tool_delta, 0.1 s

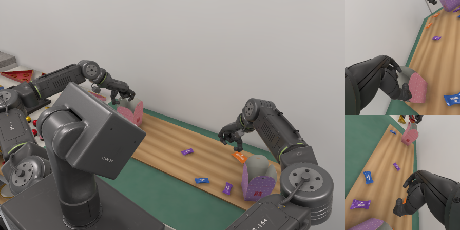R 226 598 702, 14 99 -8, -60 15 79, 20, tips 13 17 91, 14 62 92, 5 37 62, -8 34 54, -18 33 48. L -171 582 940, 13 99 9, -93 15 -34, 20, tips 13 -17 91, 14 -62 92, 5 -36 62, -8 -34 54, -18 -33 49. Base. Camera 734, 3 56 83, 100 -5 0

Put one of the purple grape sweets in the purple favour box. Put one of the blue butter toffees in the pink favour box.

R510567508493503506501t500500500i500500500m500500500r500500500l501499501 L524530517494504514501t500501500i500500500m500500500r500501501l500500500 B500500500
